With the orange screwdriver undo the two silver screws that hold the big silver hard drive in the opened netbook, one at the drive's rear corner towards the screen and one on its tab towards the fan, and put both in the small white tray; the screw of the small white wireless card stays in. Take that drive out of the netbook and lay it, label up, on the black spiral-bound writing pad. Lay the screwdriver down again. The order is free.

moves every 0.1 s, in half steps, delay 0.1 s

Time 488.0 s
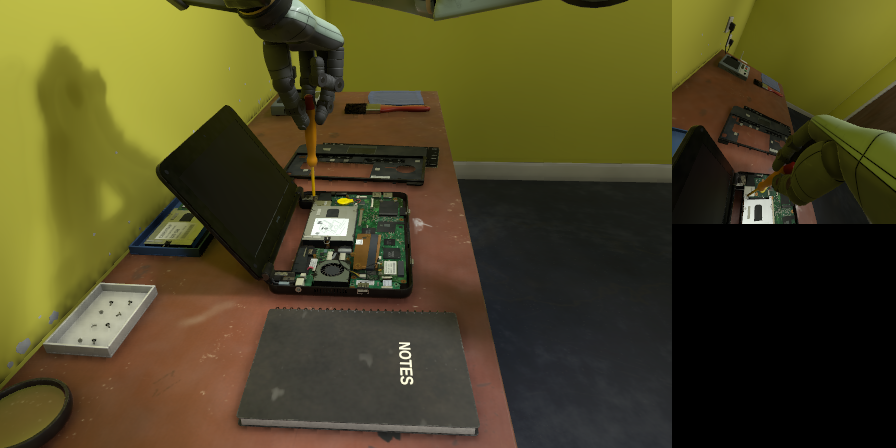C529 R488549416507600506556491582004t520545648i531566649m508569650r486552567e550497353

R500500500500502500500t501513496i498493498m500492497
Rt501511497i498494498m500493497
hold
hold
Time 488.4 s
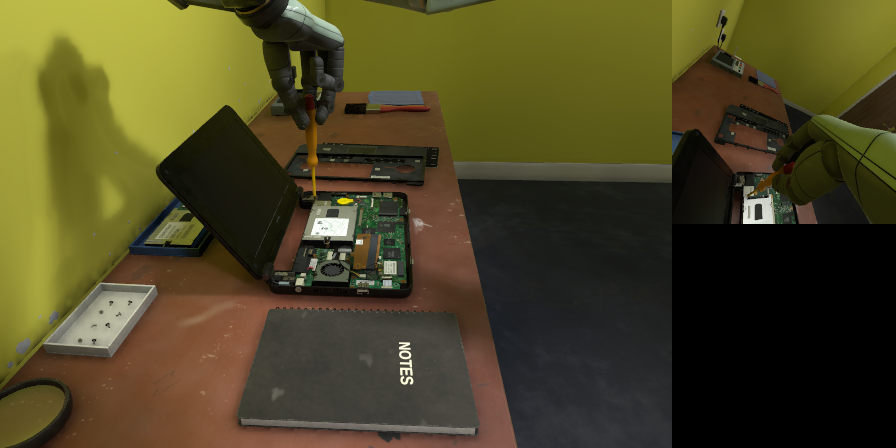C529 R488549416507600505559492580004t520544648i531566650m508569650r486552567e549496353

R502502499
R501506498
hold
hold
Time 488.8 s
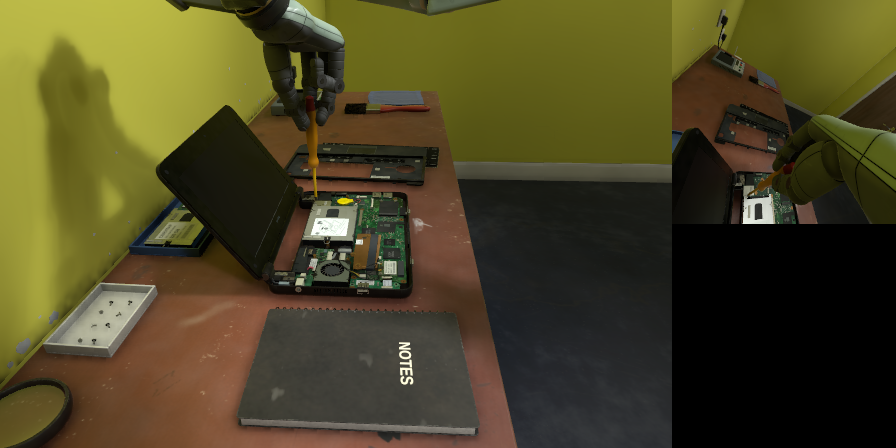C529 R488550416507600505559492580004t520544648i531566650m508569650r486552567e549497353

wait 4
R499498498
hold
hold
R500500500
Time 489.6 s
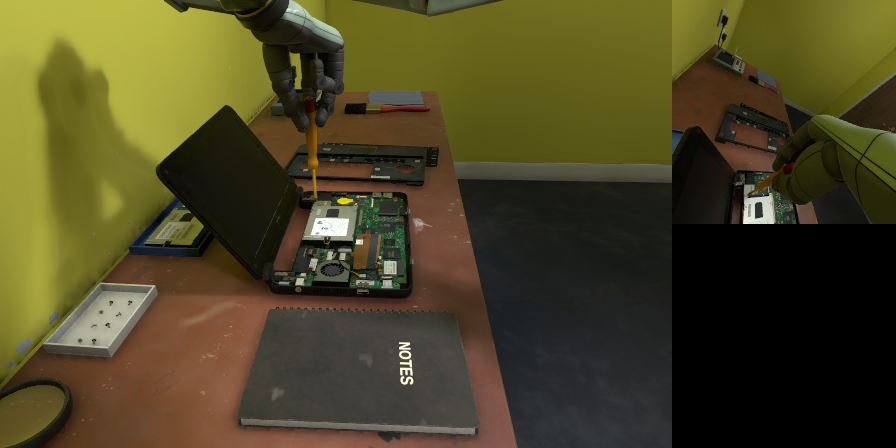C529 R488550416507600505559492580004t520544648i531566650m508569650r486552567e549497353

hold
hold
hold
hold
R500498500
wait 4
R500504500
R500508500
R499506498
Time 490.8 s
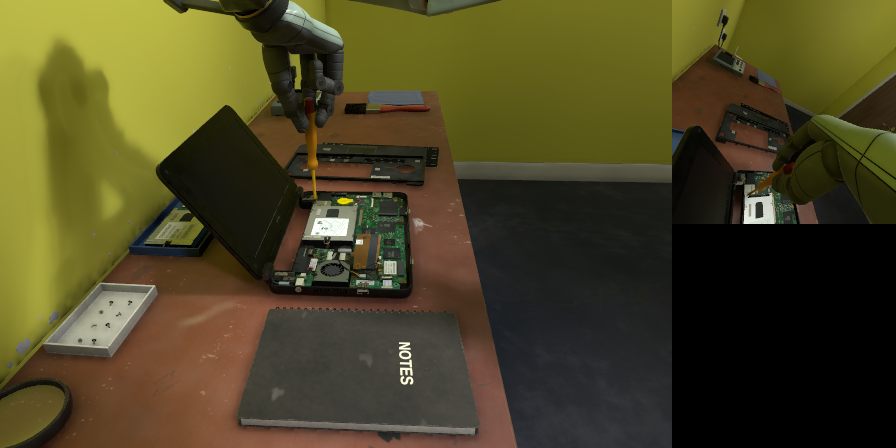C529 R488550416507600505559492580004t520544648i531566650m508569650r486552567e549496353

Rt501512496
Rt501514495i498493497m499492496
Rt501516494i498492497m499491495
Rt501517494
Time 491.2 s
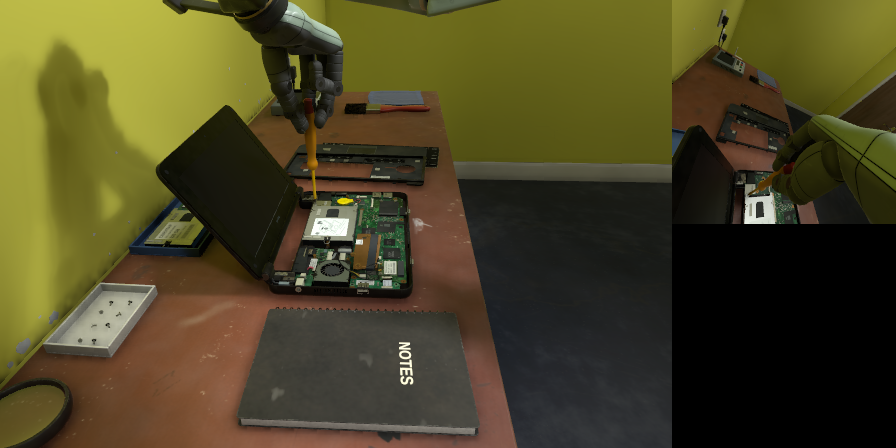C529 R487550416507600505559491580004t520544648i531566650m508569650r486552567e548496353

Ri498491497m500491496
R502504499500498500500
R502504499500486500500
R504504499500472500500
R505504497500456500500
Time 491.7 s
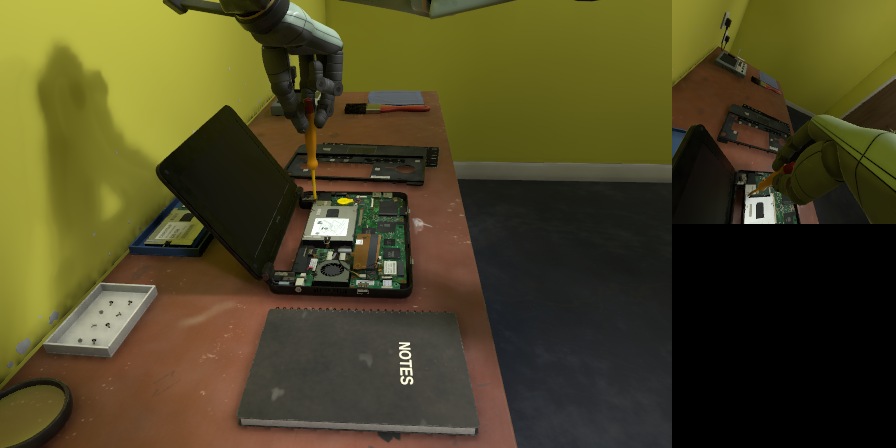C529 R487550416507600506555491583004t520545648i531566650m508569649r486552567e550498352

R505504497500444500500
R506504498500438500500
R506504498500436500500
R506504498500434500500
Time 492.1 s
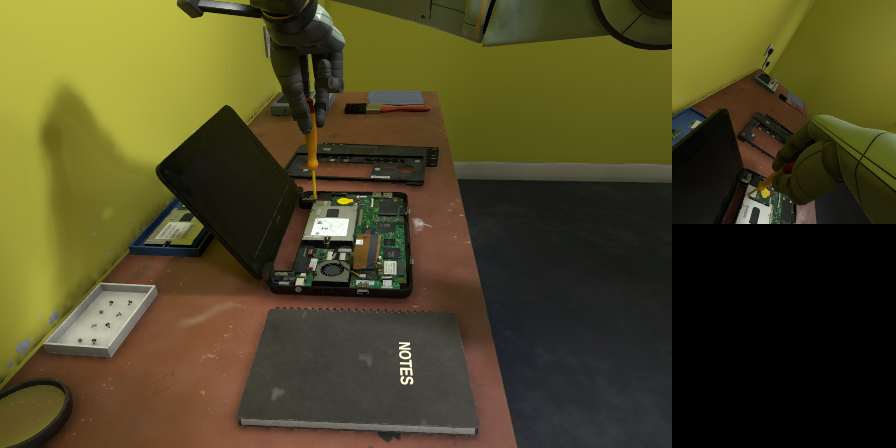C529 R488550416504600508520491598004t520545648i531566650m508569649r486552567e563506347

R508504498500434500500
R508504500500436500500
R506504500500436500500
R507504502499438502500
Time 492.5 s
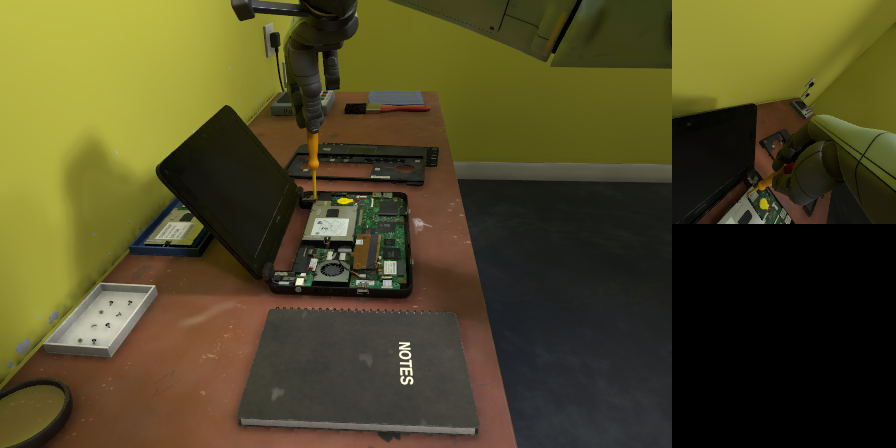C529 R489550415501600509471491595004t520545648i531566650m508569649r486552567e577512344

R507504502499438502500
R505504503500440500500
R505504503500442500500
R505504503500442500500
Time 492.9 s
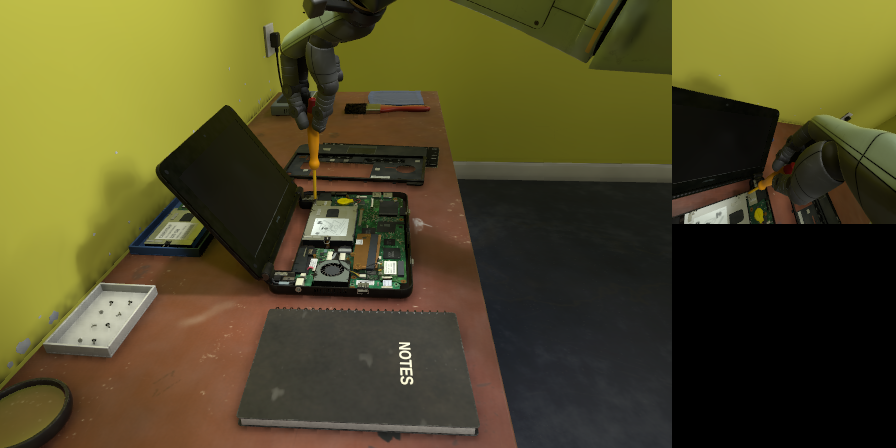C529 R490550416497600509432492572004t520545648i531566650m508569649r486552567e585514344

R503504503498442501500
R503504503498440501500
R503504505498440501500
R503504505498438501500
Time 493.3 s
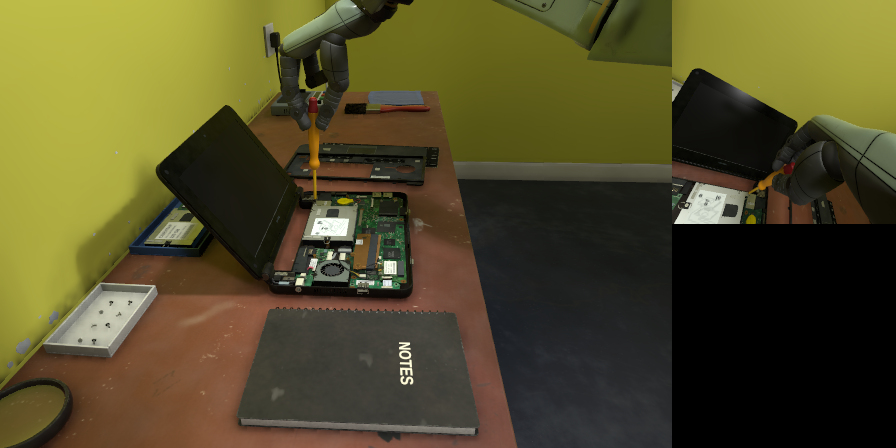C529 R490550416493600506407492536004t520545648i531566650m508568649r486552567e585514349

R502504506500436500500
R502504506500436500500
R502504506498436499500
R499504504498436499500
